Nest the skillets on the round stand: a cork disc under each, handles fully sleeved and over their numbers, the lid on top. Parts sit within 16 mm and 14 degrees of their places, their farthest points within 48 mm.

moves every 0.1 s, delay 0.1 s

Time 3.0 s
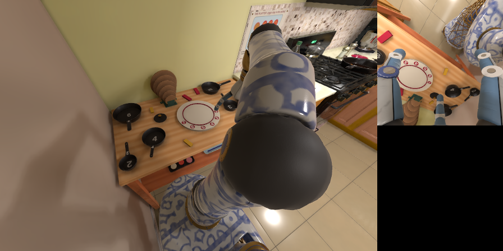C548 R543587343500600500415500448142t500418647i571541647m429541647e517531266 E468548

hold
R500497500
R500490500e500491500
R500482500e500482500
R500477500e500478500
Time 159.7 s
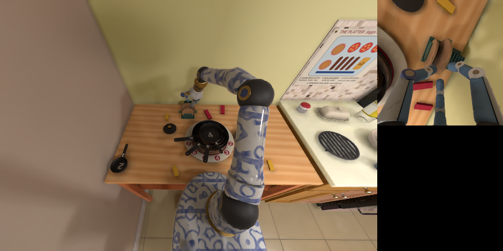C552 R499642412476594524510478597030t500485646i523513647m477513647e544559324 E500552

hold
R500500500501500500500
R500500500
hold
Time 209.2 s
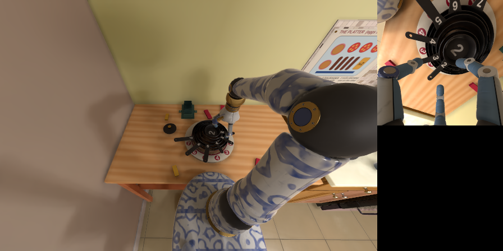C551 R543632350500600501500499600072t500454646i537521646m462522646e544532277 E500552

R500500501500543500500
R500499500501546500500
R500500500500545500500
R500500500500541500500
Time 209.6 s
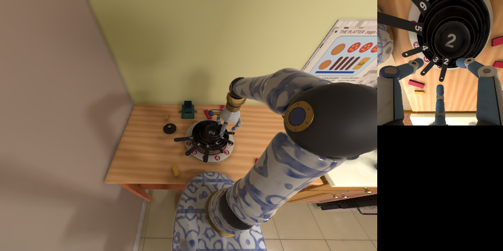C552 R543632350500600500559500581074t500454646i539522646m461522647e542531277 E500552

R501500499500533500500
R509500494500522500500
R519500488500513500500
R532499480500512500500
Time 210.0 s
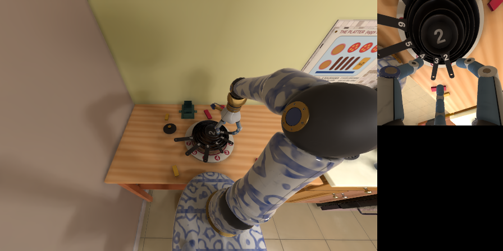C552 R545632348500600500590500543074t500454646i539522646m461522647e541531276 E500552

R542499474500515500500
R546500471500517500500
R546501471500517499500
R544504472500516499500
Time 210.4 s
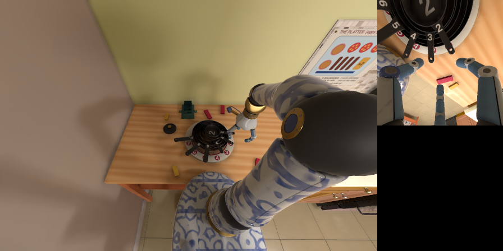C552 R561632338499600500598501522074t500454646i539522646m461522647e538530270 E500552

R541508474499517500500
R538515477499517500500
R533524480500517499500
R528533482500517499500
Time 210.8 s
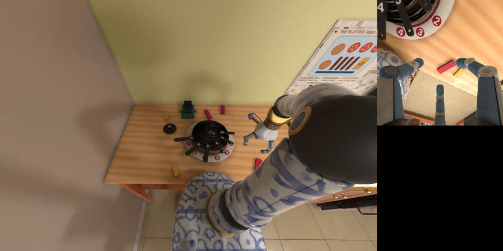C552 R579636327499600500600501497074t500454646i539522646m461522647e541530269 E500552

R524540485500517499500e535507509
R522545488500516499500
R519546489500516499500
R514539491500513499500
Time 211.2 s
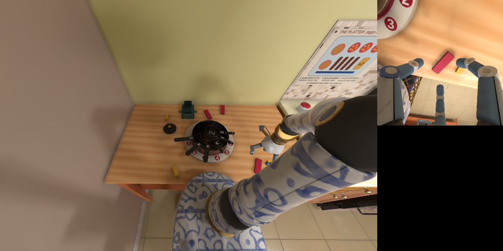C552 R591653320500600500596501471074t500454646i539522646m461522647e555533273 E500552

R511530494500510499500
R506516496500506499500
R502505499
hold
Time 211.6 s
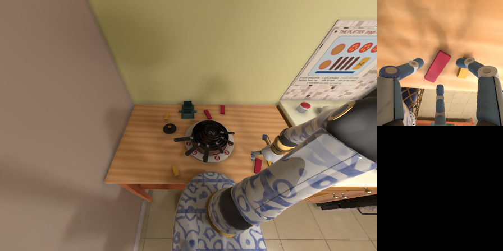C552 R596666317500600500590500456074t500454646i539522646m461522647e565538278 E500552

R500500500500500500500
hold
hold
R500505499500499500500t500503500i498499500m502499500
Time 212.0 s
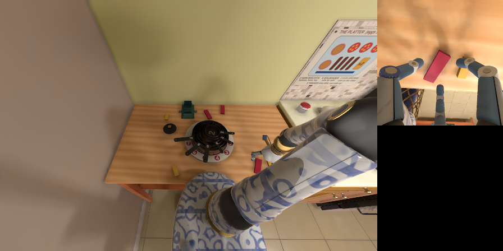C552 R596666317500600500590500456074t500454646i539522646m461522647e566538278 E500552

R500510498t500508500i493496500m507496500
R500513498500499500500t500512500i490494500m510494500
R500514498500498500500t500512500i490494500m510494500
R501512499t500512500i490494500m511494500
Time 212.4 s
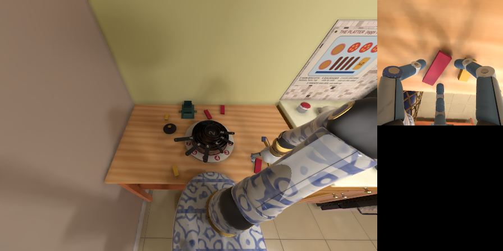C552 R596670316500600500590500457061t500462647i534519646m467519647e568539280 E500552

R501508500t500512500i490495500m511494500
R500503500t500512500i490495500m511494500
Rt500499500i489494500m500500499
Rt500504498i495496498m505496498
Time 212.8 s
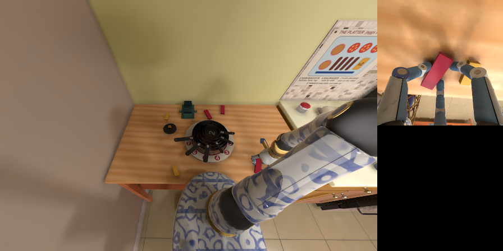C551 R596673316500600500591500458042t500472648i525515647m475515648e571541281 E500552

Rt500511495i489492494m513492494
R499504499t500518493i483489490m519489491
Rt500518493i482488490m517489491
Rm514489493
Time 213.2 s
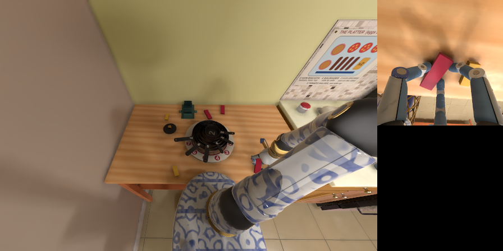C552 R596673316500600501591500458036t500472646i521514646m480514645e571541281 E500552

R501503499500500500500i486488493
Ri487488494m512489494
hold
hold
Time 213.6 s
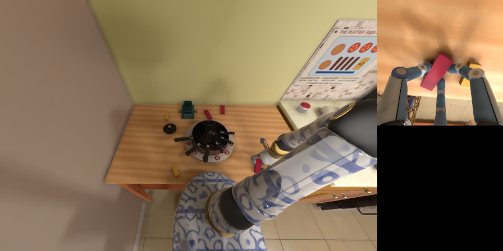C552 R596673316499600501591501458034t500472646i519514645m481514645e571541281 E500552

R500496499
R501487499i488487493m512488494
R500472499499495500500
R500460499499489500500
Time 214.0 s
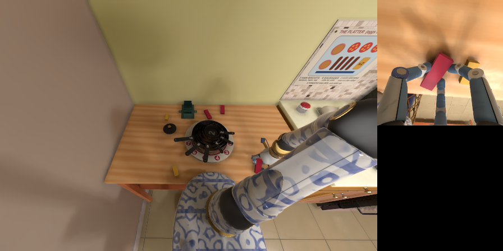C552 R596671316499600501591501458034t500472646i519514645m481514645e569540279 E500552

R499453500500484501500m511487493
R497451500499482502500i485490492m514489492
R491456502499481502500
R482464504500480502500
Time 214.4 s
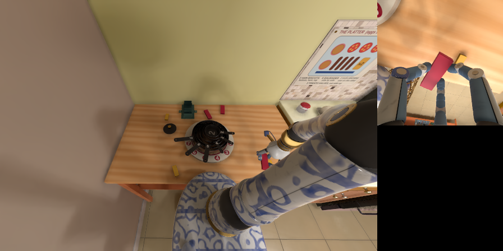C552 R595652316498600500598501478034t500472647i519513645m481513645e556533272 E500552

R472475506500480503500i488489493
R462484507500480503500
R454493509500480503500
R449498510500481503500
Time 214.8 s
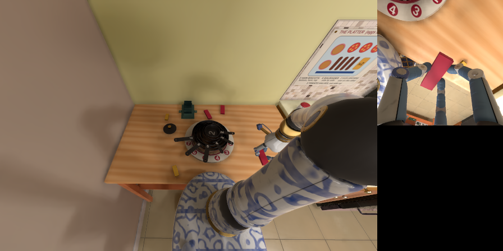C552 R584640318496600500600504509033t500472646i518514645m482514645e542530268 E500552

R447500511500481503500
R447500510501480503500
R448500510501480503500e479501495
R447500511501481503500e482501496
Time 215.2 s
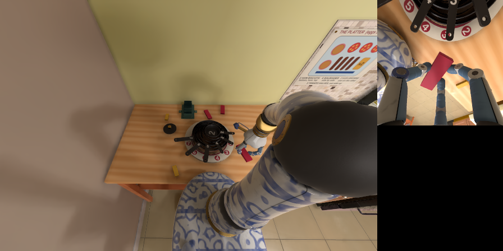C552 R561639322493600498593507537033t500472646i518514645m482514645e531530266 E500552

R447501511501481503500
R447501510502480503500
R447500510502480504500
R447500511502481504500
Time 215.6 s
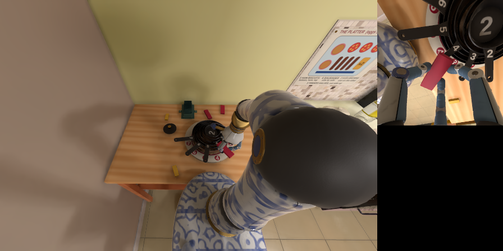C552 R538639327491600498578508563033t500472646i518514645m482514645e525530264 E500552

R447500512502481504500
R447500512502480503500
R447500511502480503500
R447499511502481504500
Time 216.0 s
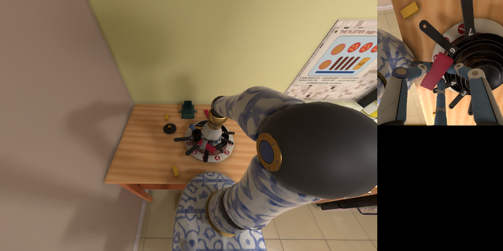C552 R515639331489599497555509583033t500472646i518514645m482514645e529530267 E500552

R446499512502481504500
R446500512503480504500e524509542
R446500512503481504500
R446499511503481504500
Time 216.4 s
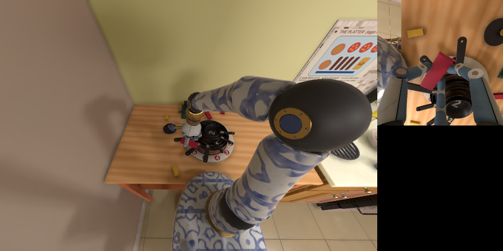C552 R492639336486599496529508596033t500472646i518514645m482514645e539532281 E500552

R446500511503480504500
R447501511503481504500
R452506510504481504500
R460512508504481504500
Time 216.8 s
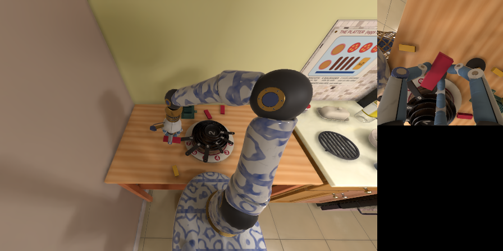C552 R469639340483598495499505600033t500472646i518514645m482514645e537539300 E500552

R476520505503484503500e493518527
R492524502502489502500e499515520
R499517501502494502500
hold
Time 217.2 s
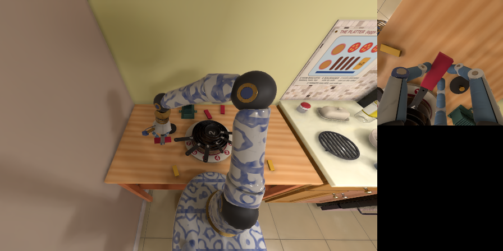C552 R458647342481598494476501597033t500472646i518514645m482514645e534547312 E500552

R501501500
hold
R500500500
R500500500500499500500
